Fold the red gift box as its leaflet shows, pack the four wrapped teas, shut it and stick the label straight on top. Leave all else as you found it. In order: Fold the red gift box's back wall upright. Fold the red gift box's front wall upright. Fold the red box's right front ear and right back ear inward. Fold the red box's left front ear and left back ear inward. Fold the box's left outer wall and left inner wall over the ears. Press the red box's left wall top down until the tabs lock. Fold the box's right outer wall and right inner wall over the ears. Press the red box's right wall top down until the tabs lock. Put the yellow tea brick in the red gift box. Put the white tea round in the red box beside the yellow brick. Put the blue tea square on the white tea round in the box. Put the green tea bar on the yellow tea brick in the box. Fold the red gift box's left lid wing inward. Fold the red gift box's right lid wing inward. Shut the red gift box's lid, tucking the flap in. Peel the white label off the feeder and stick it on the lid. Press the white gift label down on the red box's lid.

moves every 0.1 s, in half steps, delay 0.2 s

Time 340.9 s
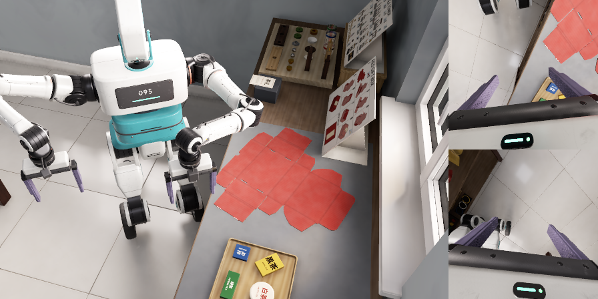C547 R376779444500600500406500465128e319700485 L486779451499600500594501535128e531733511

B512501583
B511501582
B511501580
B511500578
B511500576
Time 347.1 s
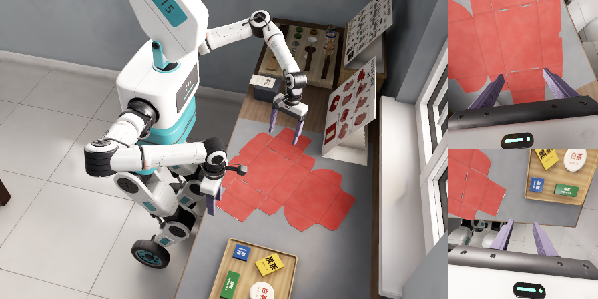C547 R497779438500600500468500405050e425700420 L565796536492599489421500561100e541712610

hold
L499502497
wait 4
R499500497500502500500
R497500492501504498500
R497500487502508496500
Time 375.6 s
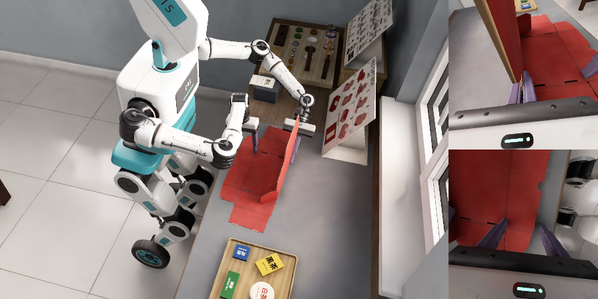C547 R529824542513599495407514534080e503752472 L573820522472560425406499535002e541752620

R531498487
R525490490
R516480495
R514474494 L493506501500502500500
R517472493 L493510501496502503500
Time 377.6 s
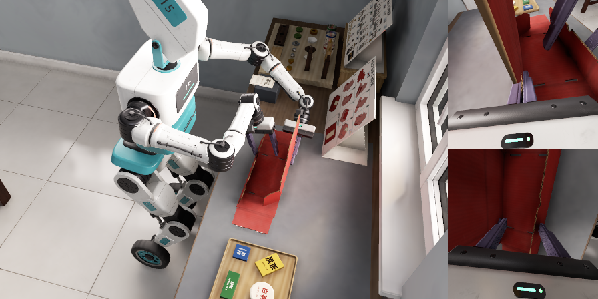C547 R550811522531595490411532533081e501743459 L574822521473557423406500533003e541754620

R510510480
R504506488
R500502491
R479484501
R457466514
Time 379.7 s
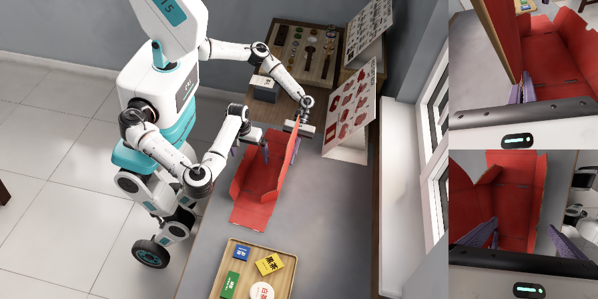C547 R531799507522597510411516544128e483742433 L573822522471557423406500535002e541754619

R474514403524506501500
R474518403524506501500
R479530410522508500500
R487546421521508499500
R499572450517506498500 L499516502
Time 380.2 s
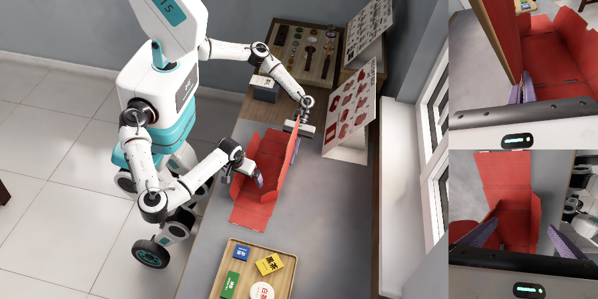C547 R524803482523592530414505551128e450747415 L573822522471558424406499535002e541754619

R513588475512506495500
R532560485506504497500
R549520487501500498500
R562502498500482500500
R561502513503466499460
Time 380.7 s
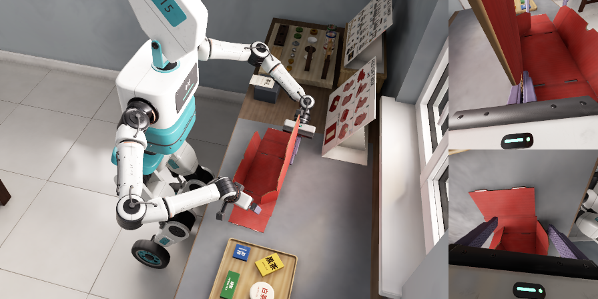C547 R525820470527587542417499556128e438751413 L573822522471558424406499535002e541754619

R537502528521468490460
R513500536539478482460
R501500525544490480460
R503498511541498481473
R507498508530502486500
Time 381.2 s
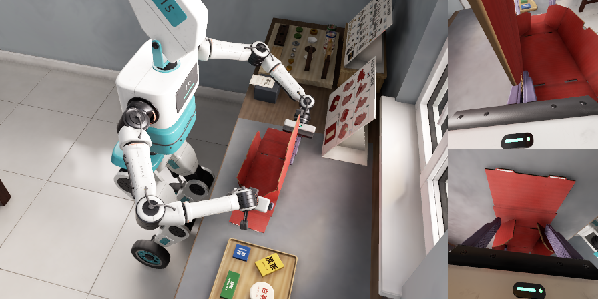C547 R536820475522574564406499534092e447760417 L573822522472558424406499535002e541754619

R509500518517502493500
R515500537508500497500
R520500553503500499512
R523502564
R525502565e533506510
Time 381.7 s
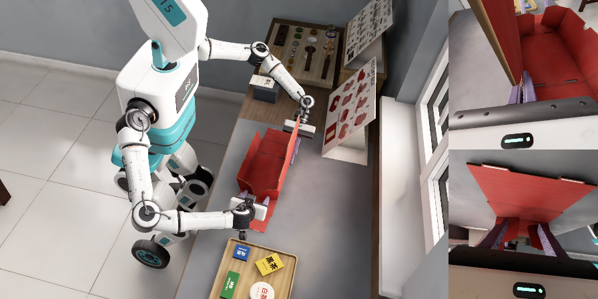C547 R538819481528557577406500534075e447766419 L573822522471558424406499535002e541754619

R522502561
R521500551
R515500532
R504500509
R489498469
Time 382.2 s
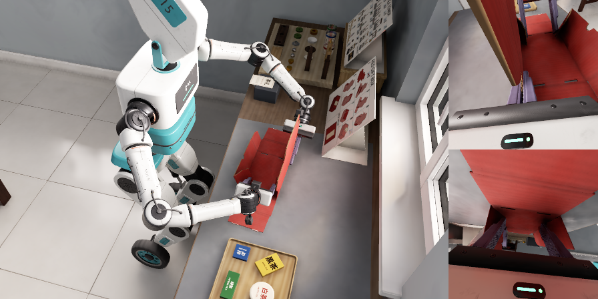C547 R544819496528557577406500534088e455767422 L573822522471558424406499535002e541754619

R474494433500500500530
R458480411
R447462412502498501500
R435436451503496499500
R436418503503494499500
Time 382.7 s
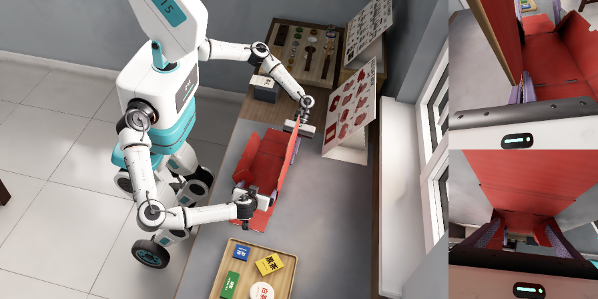C547 R538817484528558577406500534117e447765418 L573822522471558424406499535002e541754619

R460440560
R492478599
R518526613e551528515
R536556604e570540525
R550562582e573544533
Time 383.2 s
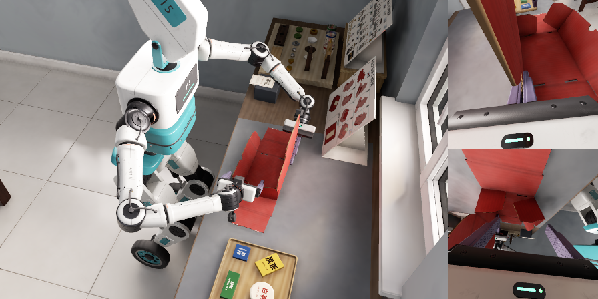C547 R526802490526557578405500532118e437758414 L573822522471558424406500535002e541754619

R560556558e569540536
R559546537
R554538526
R536534517503500499500 L497516501
R524532510504502497500
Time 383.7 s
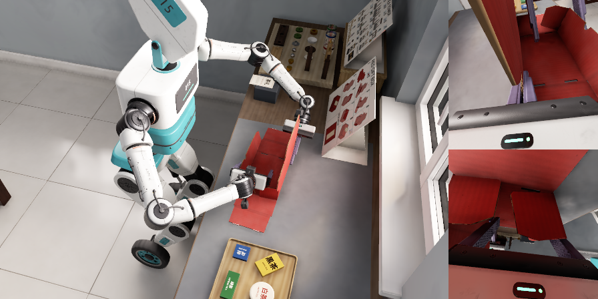C547 R539816510525556579405500531118e456768423 L573822522472558424406500535003e541754620

R512532502506502497500
R500538500511500497500
R496536498
hold
R495528506
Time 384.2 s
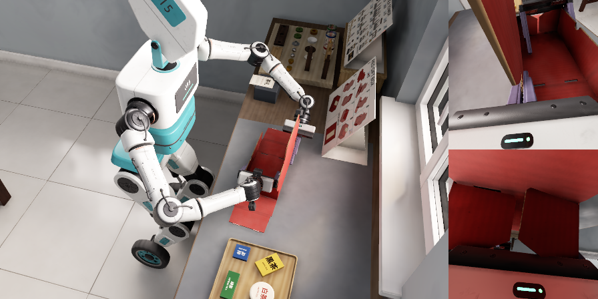C547 R545821512527554580405500532118e461773427 L573822522472558424406500535002e541754619

hold
L497516501502502501527
hold
hold
hold
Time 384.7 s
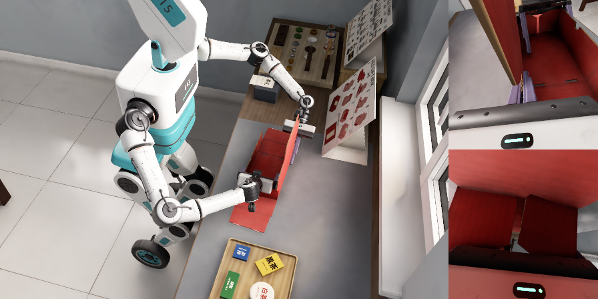C547 R545823511527555579405502531118e460773427 L573822522472558424406501535002e541754620

hold
hold
L503510506
L510492528
L522466554
L532436573
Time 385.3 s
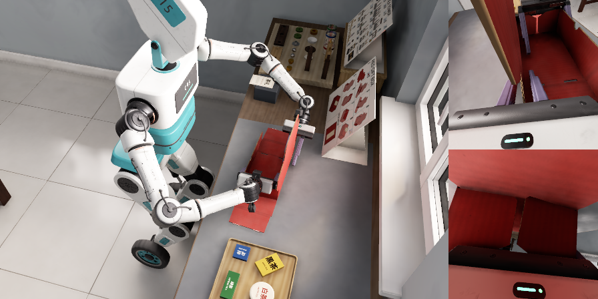C547 R545823511527554580405502531118e460773427 L573822523471558424407500535029e541754621

L535426590502498501540
L518432600507490499540e476444582
L495446601515480497540e457434604
L468468585524472497540
L446488565529468497540
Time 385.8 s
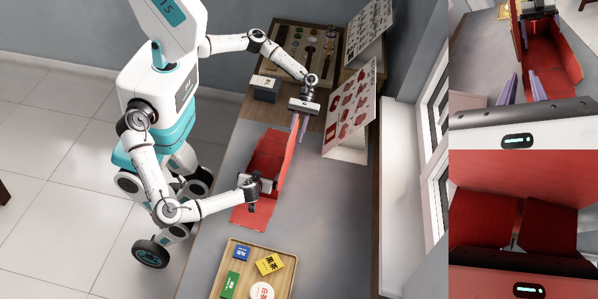C547 R545822511527554580405502531118e460773427 L579806544475561425405500532039e537744635

L432502548531468496540
L422516529535468498540
L417530513538468501522
L442564495526478502500
L481602481
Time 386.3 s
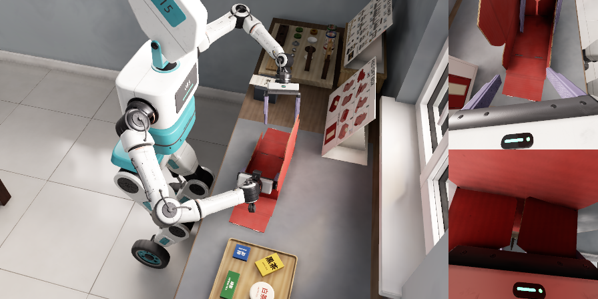C547 R545822511527554580405503531118e460773427 L563803561499580440400500502124e521730659

L523586469
L560536463
L572506456500504500500
L565502453500510500500
Re494522511 L540502449501538498500e537540442
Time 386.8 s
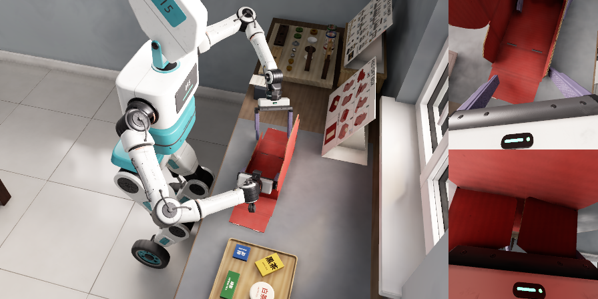C547 R545823511527554580405503531118e460773427 L562820555504587450400500492127e529732650

Re491520509 L508502450501570498460e536562435
L473504466485564503460
L447504489462530512460
L455502504453506516460
L478500504455500517500
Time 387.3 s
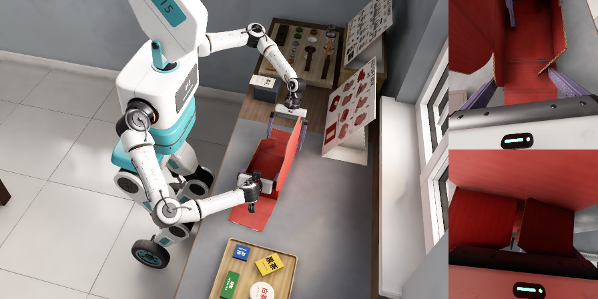C547 R545822511527553580405503531118e460773427 L567820543482584449405499533115e537743636

L495498493464498513500
L498500483478498509500
L491502469488500505500
L485502451496500503512
L478502439
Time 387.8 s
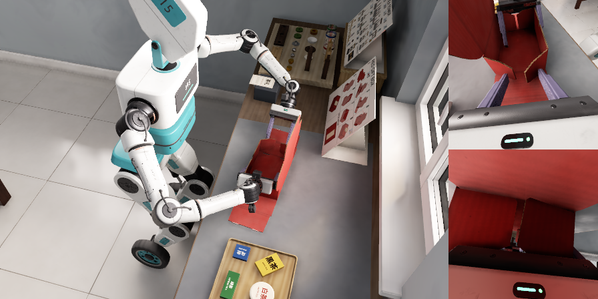C547 R545822511527553580405503531118e460773427 L561819542472559424406500535076e531755644

L476502433
L479502433500500500500
L481504441
L485504459
L493502478e509492487
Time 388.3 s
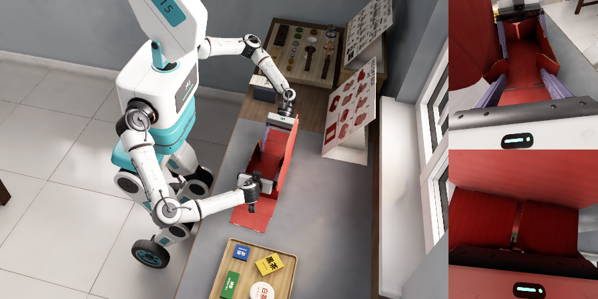C547 R545822511527553580405503531118e460773427 L555819528471557423406500535087e534757637

L507500513e497492510
L523496552500500500460e486494531
L535494585502504496490e482486543
L543492601506512489490
L538490596514528473460
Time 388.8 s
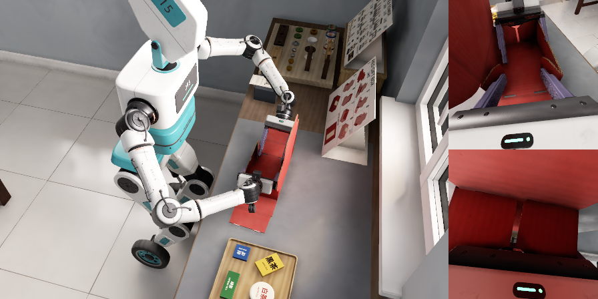C547 R545822511527553580405503531118e460773427 L555819527471557423406500535087e534756637

L531490584525548452460
L529490574530560441460
L533490571532562438460
L534494569531564440460
L533498567530568446460
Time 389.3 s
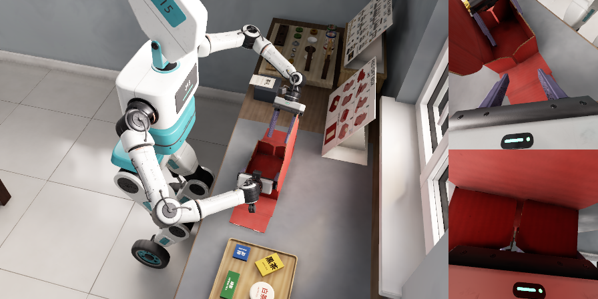C547 R545822511527553580405503531118e460773427 L565815554473581447432523569052e533744643

L529508558528574454465e506470492
L523518548527582465500e514478478
L519524541527584474500e516486472
L520528540528584476500
L517530532522568480500
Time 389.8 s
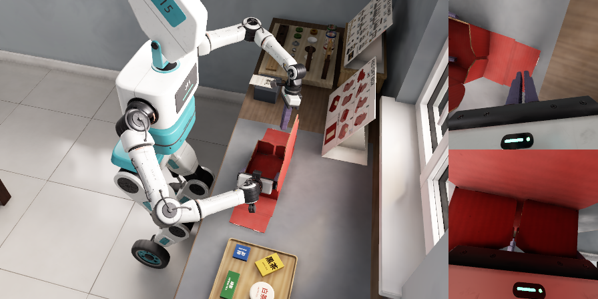C547 R545822511527553580405503531118e460773427 L571815569490598481497519598000e534738642

L510536519513540489500
L506536510505518494500
L503530504
L503518499
L503510499
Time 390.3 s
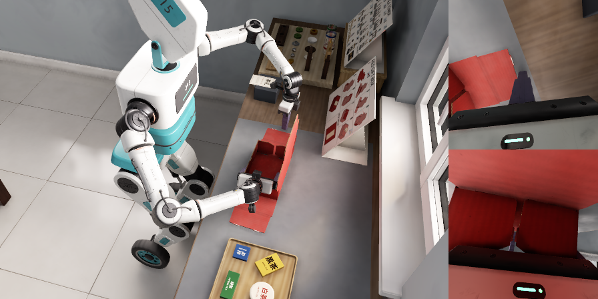C547 R545822511527553580405503531118e460773427 L574824576500600500548500588000e536739638

hold
hold
L495506484
L488502471500498500500
L489500474499498502500
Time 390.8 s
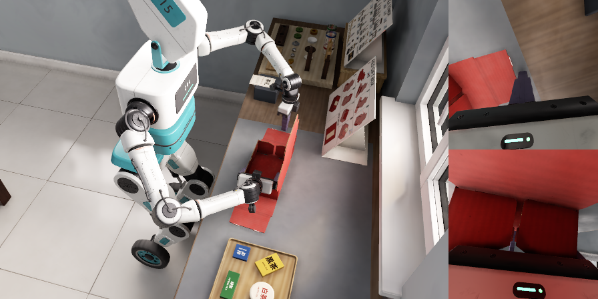C547 R545822511527553580405503531118e460774427 L574825577501600500548500588000e536739638

L492498480496500500500
L495494479489500487500
L495490479481500472500
L493488478477500470500
L491486478479496476500
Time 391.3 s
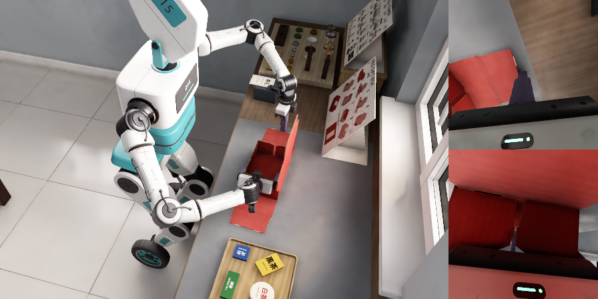C547 R545822511527553580405503530118e459774427 L573824574509600499546497589000e536739639

L488482476487478486500
L483476471492464498500
L482470466494474503500
L483468462495492506500
L482472457498502512500
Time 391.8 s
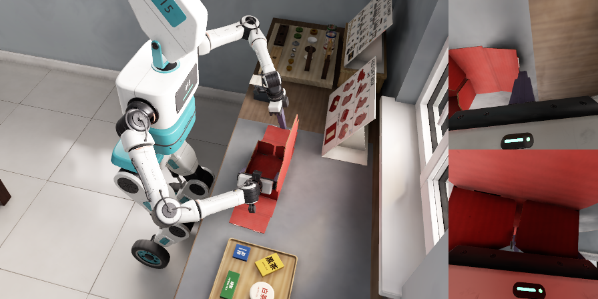C547 R545822511527553581405503531118e459774427 L572817572529596495525497597000e532738645

L482478457500506518500
L485492468
L491506482496502507500
hold
hold
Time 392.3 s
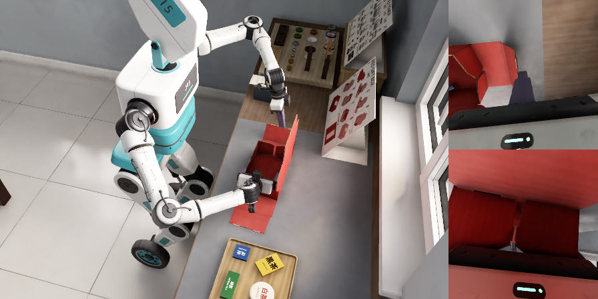C547 R545822511527553581405503531118e460774427 L569811565521598495527499596000e535735640

L497510485473506522500
L495514475448512543500
L499530477444514548500
L500544478452516541500
L501548480467510526500
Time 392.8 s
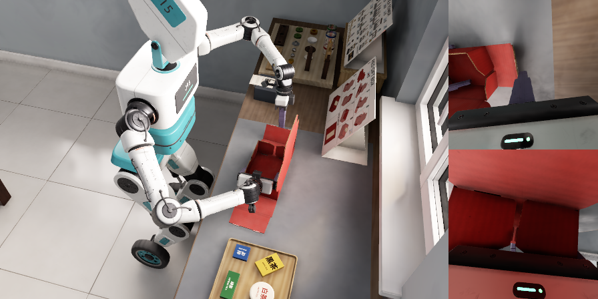C547 R545822511527553580405502531118e460774427 L568813562499596471530528591000e532739645

L500540482478502511500e500522496
L498508481e502504496
L497484476497500501515e506496492
L494462463500502500500
L493452461500500500535
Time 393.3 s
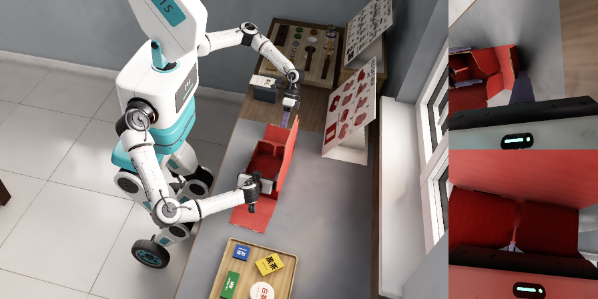C547 R545822511527553580405502531118e459774427 L568818558482585450528553580000e531746646

L492458460493500501500
L488464458484500505539
L485474451480500508500
L483484446478500509500
L481492441486500506500
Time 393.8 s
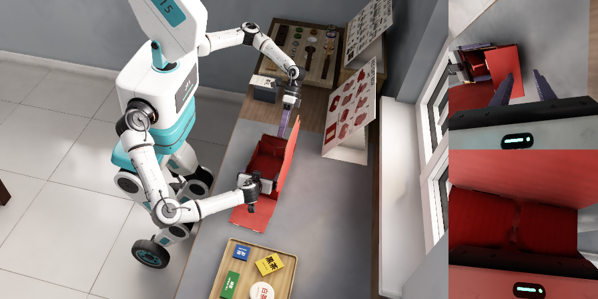C547 R545822511528553580405503531118e459773427 L566808549480580444527560576050e532745644

L481498441
L482502443511500497500
R495526506507500504495 L485506454525500490500e529468448
L490514468549500483500e540440419
R497526505507500504489 L492524480569500475500
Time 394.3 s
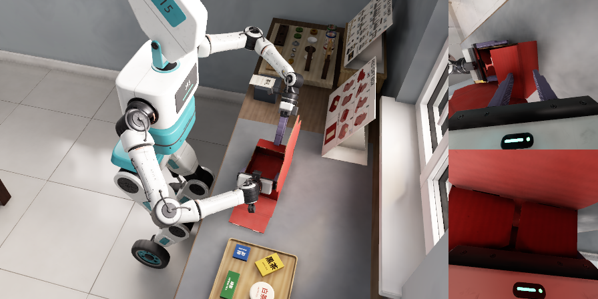C547 R545822511528553580405502531118e459773427 L560806533480581444528559576050e537744635

L499532493577500472500
R497526505 L506532501572500474500
L508538511545500483500
L510538519
L512536524
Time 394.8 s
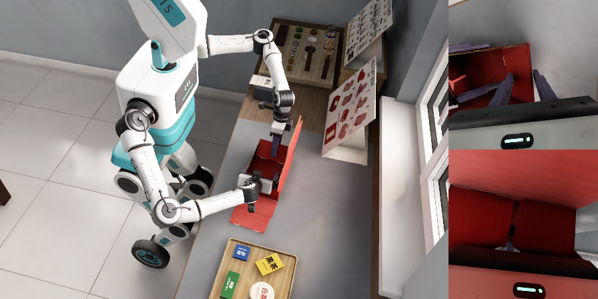C547 R545822511528553580405503531110e460773427 L559813530500600499534501594050e545731603

L511530522502500501460
L507520513502500501460
L504510505502500501460
L504506509502500501462
L503504506502500501500
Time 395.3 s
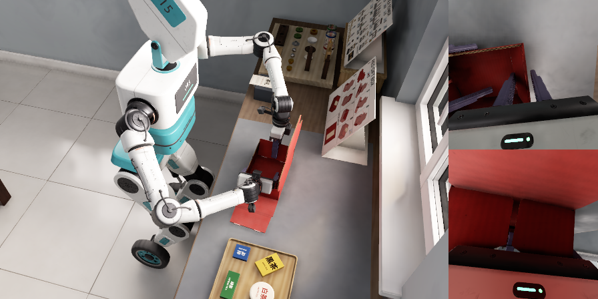C547 R545822512528553580405503531109e459773427 L560818533500600499534501594028e545733605

hold
hold
hold
hold
hold
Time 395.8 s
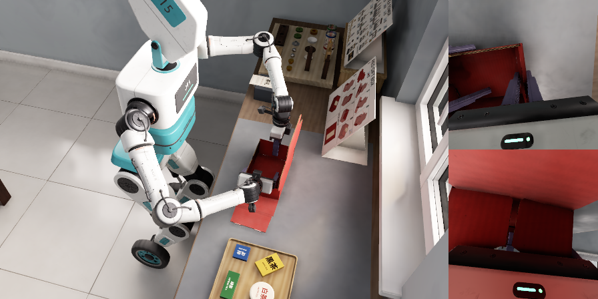C547 R545823512528553580405503531109e460774427 L560818534500600500535500594016e545733606

hold
hold
L501504498
hold
hold
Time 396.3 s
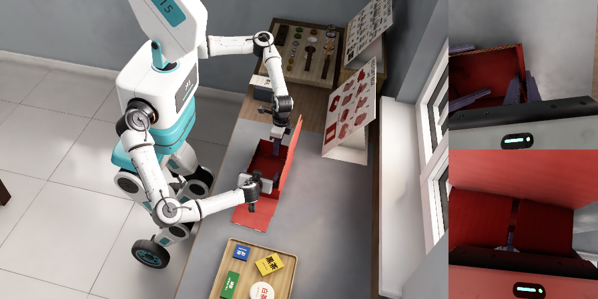C547 R545823512528553580405503531109e460774427 L560818535500600500535500594013e545733606

hold
hold
L502502501
L502498505
L503498506
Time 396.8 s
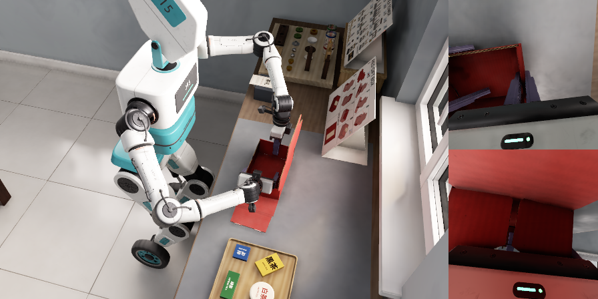C547 R545823512528553580405503531109e460774427 L561818535500600500535500594010e545733606

L504498509
hold
hold
L504500502
L503502499
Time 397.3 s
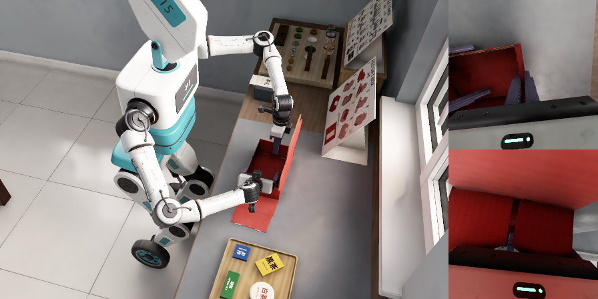C547 R546822512528553580405503531109e460774427 L560818536500600500535500594008e545733607

hold
L503502499
hold
hold
hold
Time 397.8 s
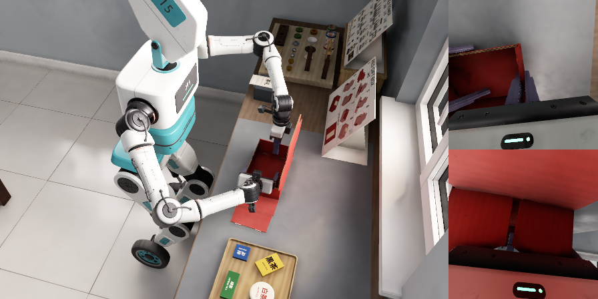C547 R546822512528553580405503531109e460774428 L560818536500600500534500594008e545733606

hold
L504502497
hold
hold
R492492498504500505500 L504502497
R488454494503500506500
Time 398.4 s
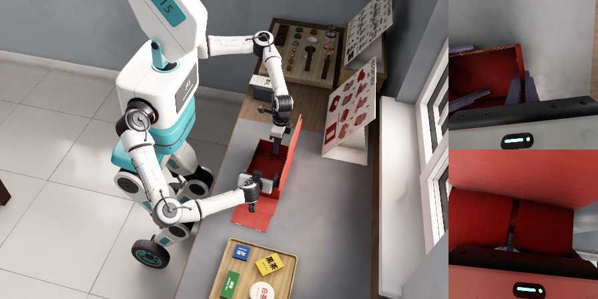C547 R546822512528553580405503531109e460774428 L561818536500600500534500594008e545733606

R486406493502502505500
R485388494496504503500
R491416509494518503500e491442473
R500452527495532504500e498442479
R501468537495538504460e506452488
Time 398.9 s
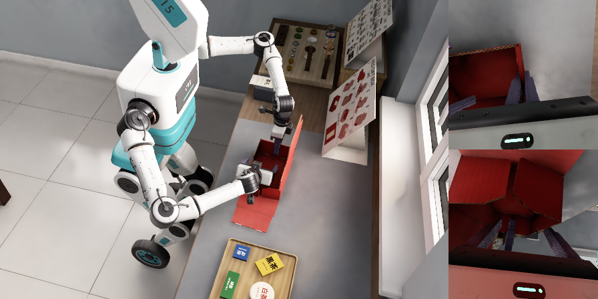C547 R543806510527555579405501532107e458765422 L561818535500600500534500594008e545733606

R503478538496540503460e513474497
R502486539498538504460e521504511
R503490538498538504500e530522520
R509494539495542504500e549534536
R522500554494554508460e590546574
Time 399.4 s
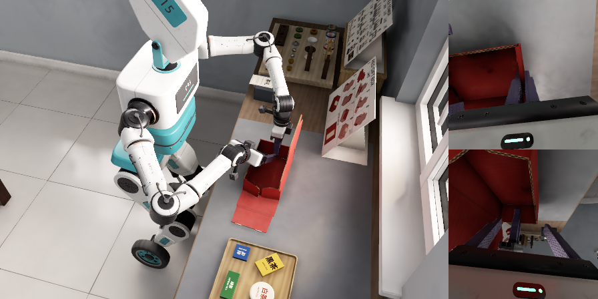C547 R543797521551561561424500565102e463757421 L561818535500600500534500594008e545733606

R531504570494566511460e631526613
R530510567495558509460e622508621
R525522551495540504460e580512602
R514524530496522503460e540514561
R504512513499508502474
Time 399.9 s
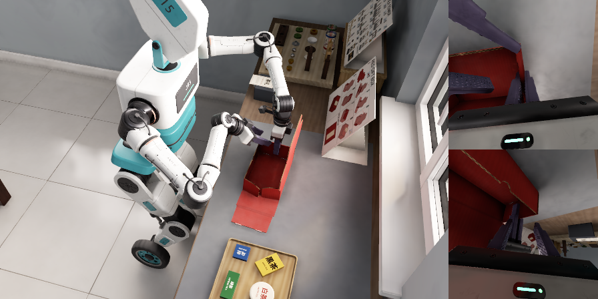C547 R548797535568567530460499592044e486763442 L561818535500600500534500594008e545733606

hold
hold
R500508500
R500520500
R499530497
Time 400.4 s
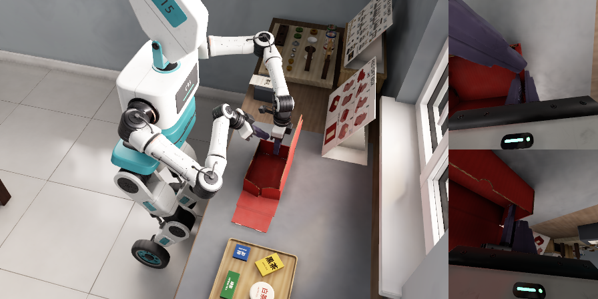C547 R550800539569568523469500595000e491765451 L561818535500600500534500594008e545733606

R498534495
R496540495
R495550493
R495554493
hold
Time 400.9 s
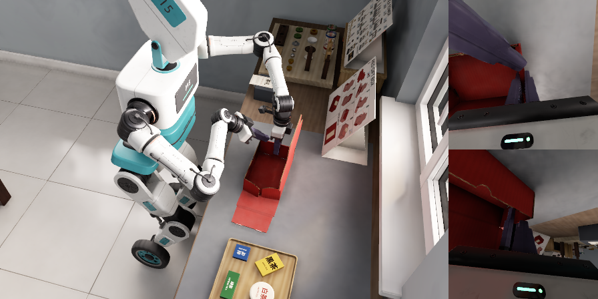C547 R550803539572565524469499595000e488768449 L561818535500600500534500594008e545733606

hold
L500508500500500500506
R495556493 L500516500
L500520500
L500522500
